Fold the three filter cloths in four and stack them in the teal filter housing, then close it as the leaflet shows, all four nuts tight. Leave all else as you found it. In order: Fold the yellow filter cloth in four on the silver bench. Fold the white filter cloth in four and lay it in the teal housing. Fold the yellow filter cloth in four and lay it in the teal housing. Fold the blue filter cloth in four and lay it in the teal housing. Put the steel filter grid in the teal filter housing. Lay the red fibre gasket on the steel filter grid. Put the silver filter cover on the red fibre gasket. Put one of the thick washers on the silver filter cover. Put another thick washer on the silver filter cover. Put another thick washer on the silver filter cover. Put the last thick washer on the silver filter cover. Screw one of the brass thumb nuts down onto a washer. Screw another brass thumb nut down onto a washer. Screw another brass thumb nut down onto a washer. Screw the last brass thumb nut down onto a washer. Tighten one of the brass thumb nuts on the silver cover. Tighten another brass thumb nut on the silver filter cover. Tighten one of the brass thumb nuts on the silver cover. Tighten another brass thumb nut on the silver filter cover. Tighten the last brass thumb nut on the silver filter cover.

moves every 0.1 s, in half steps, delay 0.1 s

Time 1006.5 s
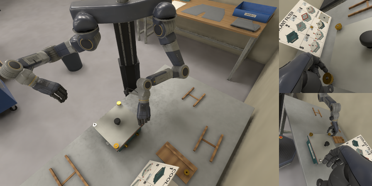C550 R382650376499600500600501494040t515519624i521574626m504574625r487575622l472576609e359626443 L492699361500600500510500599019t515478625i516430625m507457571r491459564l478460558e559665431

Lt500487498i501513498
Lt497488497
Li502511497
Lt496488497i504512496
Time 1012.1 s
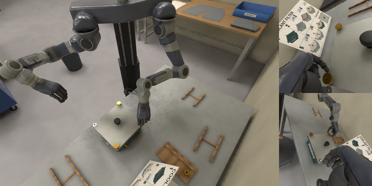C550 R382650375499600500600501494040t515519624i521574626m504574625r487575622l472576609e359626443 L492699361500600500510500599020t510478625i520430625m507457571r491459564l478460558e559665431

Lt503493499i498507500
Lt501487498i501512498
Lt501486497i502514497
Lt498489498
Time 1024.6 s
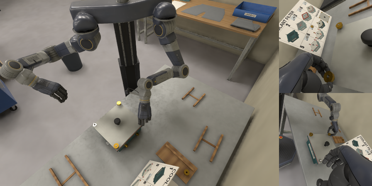C550 R382650375499600500600501494040t515519624i521574626m504574625r487575622l472576609e359626443 L493700362500600500510500599019t515471624i524434625m506440625r490460563l479460556e559665432

Lt503475491i498513497m500512495r500500497l500500498
Lt503474490i499514496r500500497l500500498
Lm500513494l500500498
Lt503473490r500499498l500499498
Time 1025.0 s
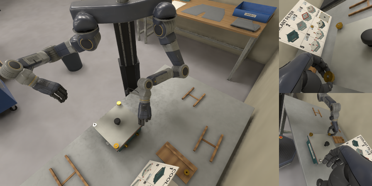C550 R382650376499600500600501494040t515519624i521574626m504574625r487575622l472576609e359626443 L493700362500600500510500600018t515470624i524434625m507440625r490460559l479461553e559665432

Lt503470488i497516495m499515493r500499498
Lt504466485i497517494m498516492l500499499
Lr499499499l500499499
hold
L500500502500500500500i497518494m501514493r500499499l500499499
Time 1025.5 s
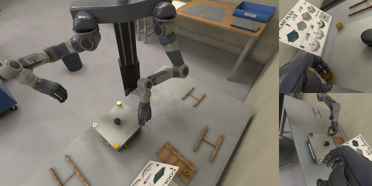C550 R382650376499600500600501494040t515519624i521574626m504574625r487575622l472576609e359626443 L493700362500600500510500600016t515470624i524434625m504444624r490459557l478459551e559665432

Li497520493m501507496r500498499
L498498502500502500500
L494498502500506500500e508494490
L492500502500510500500
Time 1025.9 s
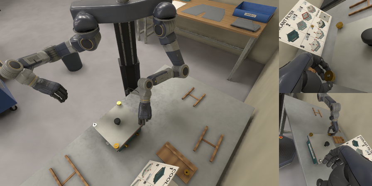C550 R383650376499600500600501494040t515519624i521574626m504574625r487575622l472576609e359626443 L493700362500600500510500599014t516469624i525434625m505446623r490457556l478458551e559665432

L490500502500510500500m501506497
L488498502500510502500
L484498505500512502500
L482500505500512502500
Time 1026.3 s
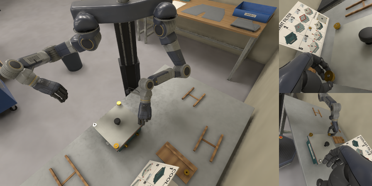C550 R383650376499600500600501494040t515519624i521574626m504574625r487575622l472576609e359626443 L493700362500600500516500599014t517469624i525434625m505446623r490457556l478458551e561664431

L480500505500512502500
L480498507500512502500
Lt502466485m500505498
hold
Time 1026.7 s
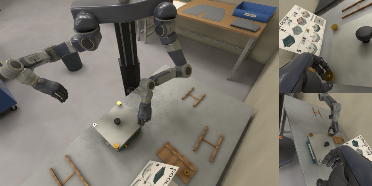C550 R383650376499600500600501494040t515519624i521574626m504574625r487575622l472576609e359626443 L493700361501600500522500598014t516469624i525434625m505446623r490457556l478458551e562663431

hold
L478500507500508502500i495521492
L478500507500514502500
L478500509500516502500t503467485i497518494m501510494
L476500509500516502500
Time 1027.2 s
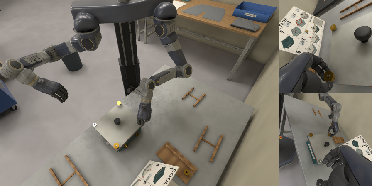C550 R383650376499600500600501494040t515519624i521574626m504574625r487575622l472576609e359626443 L493700362501600500525500597015t516469624i523433625m504446623r490457556l478458551e563663431

L476498509502516502500
L474498511502516504500
L472498513500516504500
L470498513500516502500
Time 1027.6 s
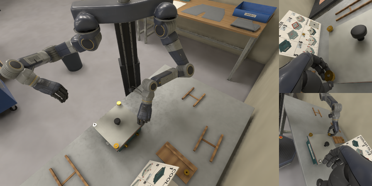C550 R383650375499600500600501494040t515519624i521574626m504574625r487575622l472576609e359626443 L494700361501600500533500594014t518470624i524433625m506447623r490457556l478458551e565662430

hold
hold
L471498515500510504500
L471498515500516504500
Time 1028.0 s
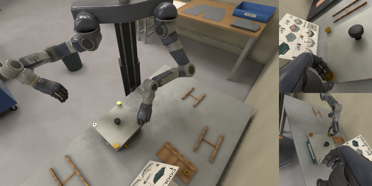C550 R383650375499600500600501494040t515519624i521574626m504574625r487575622l472576609e359626444 L494700361502600500538500593014t518469624i524433625m506447623r490457556l478458551e566661429

L469498515502518504500
L469498517502518502500
L469498519500518502500
L469498519500518504500
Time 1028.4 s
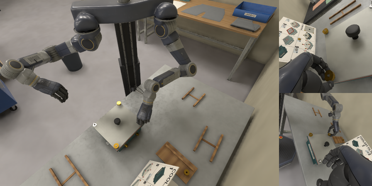C550 R383650375499600500600501494040t515519624i521574626m504574625r487575622l472576609e359627444 L494700361501600500544500590014t519469624i524433625m506447623r490457556l478458551e569659428

L467498519502518504500
L467498521502516504500e505488484
L467498521502512504500
hold
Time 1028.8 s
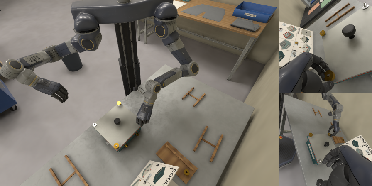C550 R383650375499600500600501494040t515519624i521574626m504574625r487575622l472576609e359626444 L494700361501600499552500585014t519469624i524433625m506447623r490457556l478458551e571657427

hold
hold
hold
hold
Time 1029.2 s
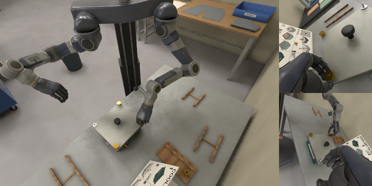C550 R383650375499600500600501494040t515519624i521574626m504574625r487575622l472576609e359627444 L494700361501600499553500585014t518469624i524433625m506447623r490457556l478458551e571656427

L469498523502512504500
L469498523502516504500
L469498523502516504500
L469498523502518502500
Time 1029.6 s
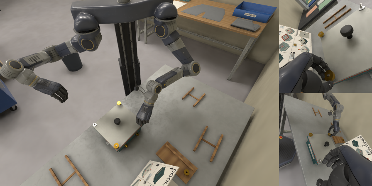C550 R383650375499600500600501494040t515519624i521574626m504574625r487575622l472576609e359627444 L494700361501600499556500583014t518469624i524433625m506447623r490457556l478458551e572656426

L469498525502518502500
L469498525502518504500
L471498525502518504500
L471498527502516504500
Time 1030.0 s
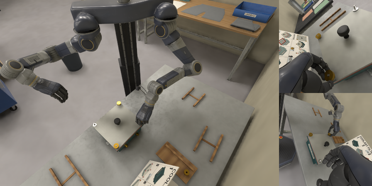C550 R383650375499600500600501494040t515519624i521574626m504574625r487575622l472576609e359627444 L494700361502600499563500578014t519469624i524432626m506447623r490457556l478458551e574653425

L469498527502512504500
hold
L469498527504508502500
hold
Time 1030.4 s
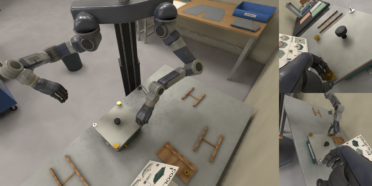C550 R383650375499600500600501494040t515519624i521574626m504574625r487575622l472576609e359627444 L494700361501600498566500575014t519468623i524432626m506447623r490457556l478458551e575652425

hold
L471498527502512504500
L471498527502516504500
L471498527502518502500
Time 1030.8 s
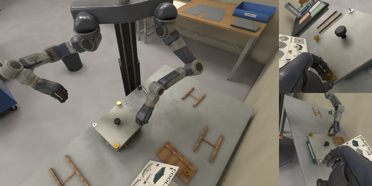C550 R383650375499600500600501494040t515519624i521574626m504574625r487575622l472576609e359627444 L494700361501600499567500574014t519468623i524432626m506447623r490457556l478458551e576652424

L471498529502518502500
L471498529504518504500
L471498529504518504500
L471498531502518502500
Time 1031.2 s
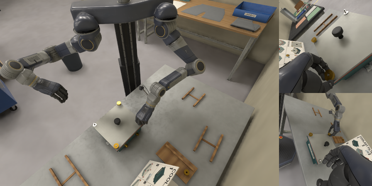C550 R383650375499600500600501494040t515519624i521574626m504574625r487575622l472576609e359627444 L494700361501600499574500567014t521468623i524431626m506448623r490457556l478458551e577649423

L473498531502518502500
hold
L471498531504510502500
hold
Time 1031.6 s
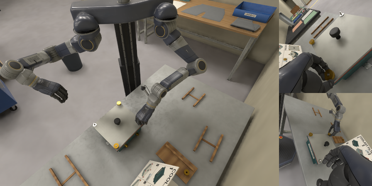C550 R383650375499600500600501494040t515519624i521574626m504574625r487575622l472576609e359627444 L494700361501600498578500562014t522468623i523431626m506448623r490457556l478458551e578648421

hold
L473498533504512504500
L473498533504516504500
L473498533504518502500
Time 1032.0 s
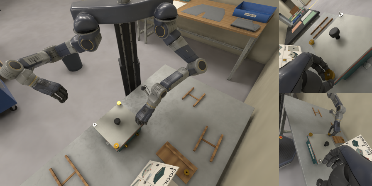C550 R383650375499600500600501494040t515519624i521574626m504574625r487575622l472576609e359627444 L494700360501600499579500561014t522468623i523431626m506448623r490457556l478458551e578647421

L473498535502518502500
L473498537502518502500
L473496537504518502500e499486482
hold
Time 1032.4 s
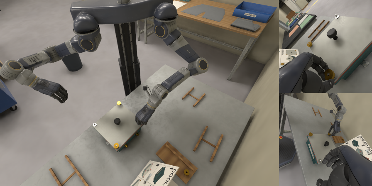C550 R383650375499600500600501494040t515519624i521574626m504574625r487575622l472576609e359627444 L494700360501600498584501555013t523467623i523430626m506448623r490457556l478458551e579645420

hold
hold
L471498537504512502500
L469498535504514502500
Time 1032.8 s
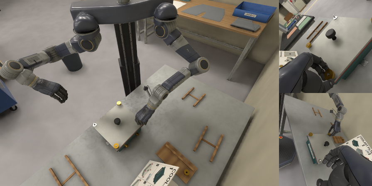C550 R383650375499600500600501494040t515519624i521574626m504574625r487575622l472576609e359627444 L494700360501600498585500552013t523467623i523430626m506448623r490457556l478458551e580644419

L469498535504516502500
L467496535504516502500
L467496535504516502500
L465496535504516504500
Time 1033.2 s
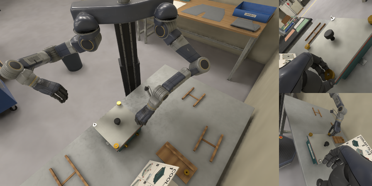C550 R383650375499600500600501494040t515519624i521574626m504574625r487575622l472576609e359627444 L494700360501600498588500547013t524467623i523430626m506449622r490457556l478458551e580643417

hold
hold
Lt496469486m500494502
Lm501490503
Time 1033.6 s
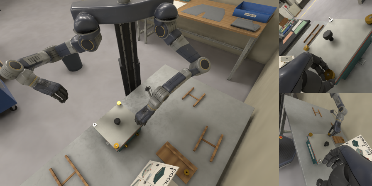C550 R383650375499600500600501494040t515519624i521574626m504574625r487575622l472576609e359627444 L494700360501600498590500544013t524468623i523431626m506450622r490457556l478458551e580642416

hold
Lm503490503
Lm503489503
hold
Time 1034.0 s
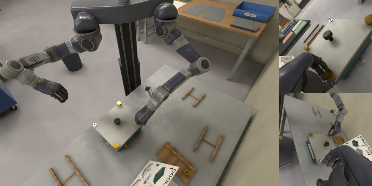C550 R383650375499600500600501494040t515519624i521574626m504574625r487575622l472576609e359627444 L494700360501600498590500544014t524467623i523430626m505448622r490457556l478458551e580642416

Lm504488504
hold
hold
Lm501492500
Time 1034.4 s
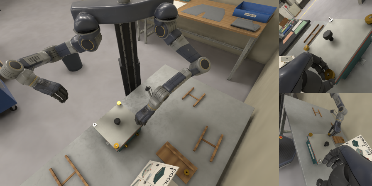C550 R383650375499600500600501494040t515519624i521574626m504574625r487575622l472576609e359627444 L494700360501600498590500544014t524467623i523430626m506447623r490457556l478458551e580642416

hold
Lm500493499
Lm501493499
Lm502492499
Lm503491500
hold
L463494533
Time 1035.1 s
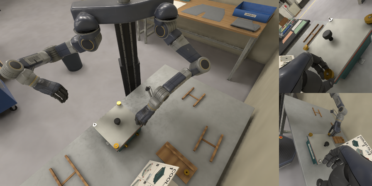C550 R384650375499600500600501494040t515519624i521574626m504574625r487575622l472576609e359627444 L494700360501600498590500544014t523466623i523429626m505445620r490457556l478458551e580642416

hold
hold
L467494529t498482493i499514497m501495502
L473494525
L477494521
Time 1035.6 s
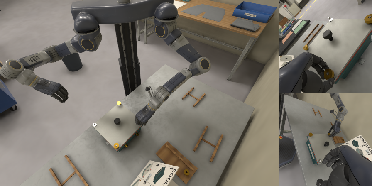C550 R383650375499600500600501494040t515519624i521574626m504574625r487575622l472576609e359627444 L494700360501600499590500544015t523466623i523428626m505445621r490457556l478458551e580642416

L483496517m501495502
L487496515
L490496510t498489496i500509498
L494496506
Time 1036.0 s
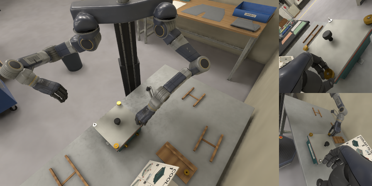C550 R383650376499600500600501494040t515519624i521574626m504574625r487575622l472576609e359627444 L494700360500600499590500543015t524466623i523428626m505445621r490457556l478458551e580642416

L498496504502504500500
L498496504
hold
hold
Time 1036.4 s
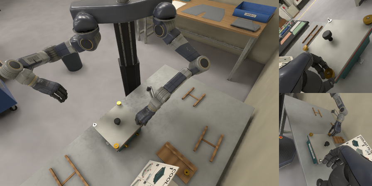C550 R382650376499600500600501494040t515519624i521574626m504574625r487575622l472576609e359626444 L494700360500600500591500542015t524465622i524427626m506444621r490457556l478458551e580641416

L498496504
Lt498492498i499508499m501497502
Lt499497499i500503499m500499500
Lt500501500i500499500
Lt500502500i500498500m500498500
Lt500503500i500497500m500496500
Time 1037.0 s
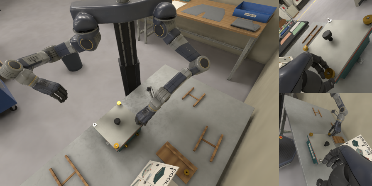C550 R382650375499600500600501494040t515519624i521574626m504574625r487575622l472576609e359626444 L494700360500600500591500542018t525467623i524425626m506444621r490457556l478458551e580641416

Lt500504500i500496500m500494501
Lt496515501i500490499m500479503r500502504l500502504
Lt493516501i500493499m501475503r500501504l500501503
Lt493513501i500499499m501481502r500502507l501502506
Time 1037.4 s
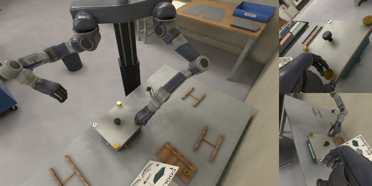C550 R382650376499600500600501494040t515519624i521574626m504574625r487575622l472576609e359626444 L494699360500600500591500541038t523477623i524418626m506429624r490458558l478459553e580641416

Lt495507501i500503500m500495501l501500503
Lr500500503l500500503
Lt498501500r500500502l500500502
Lm500501500r500500502
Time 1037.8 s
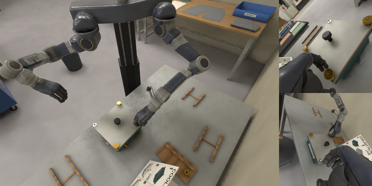C550 R382650375499600500600501494040t515519624i521574626m504574625r487575622l472576609e359626443 L494700360500600500591500541053t516487624i524419625m506419625r490459564l478460557e580641416

L502494502
L500488502r500500501l500500501
L500482502
L502476504
L502474504l501501501
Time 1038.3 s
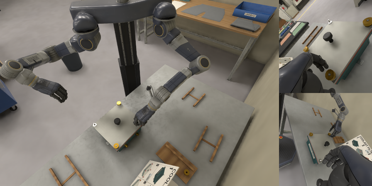C550 R382650376499600500600501494040t515519624i521574626m504574625r487575622l472576609e359626443 L494697360500600500591500541052t515486624i524419625m506419625r490459565l478460559e580640415

L502474502
L502484502
hold
hold
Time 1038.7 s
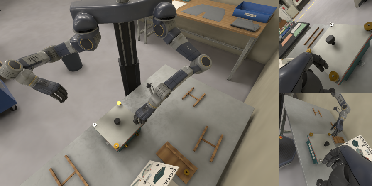C550 R382650376499600500600501494040t515519624i521574626m504574625r487575622l472576609e359626443 L494693360500600500591500541052t515486624i524419625m506419625r490459566l479461560e581639415

L500498502
Lt499503501i499497501m500505498e502494496
Lt500511501i497488501m499518489
Lt500519500i495481499m499531472
Lt500521498i494480497m500530458
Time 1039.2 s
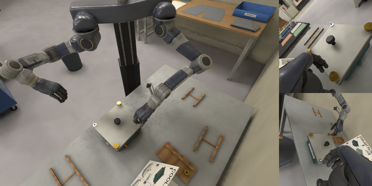C550 R382650376499600500600501494040t515519624i521574626m504574625r487575622l472576609e359626443 L494693360500600500591500541054t515488625i523417626m506423624r490459566l479461560e581638414

Lt500515498i494487498m501516465
Lm501505479
Lm501501492
hold
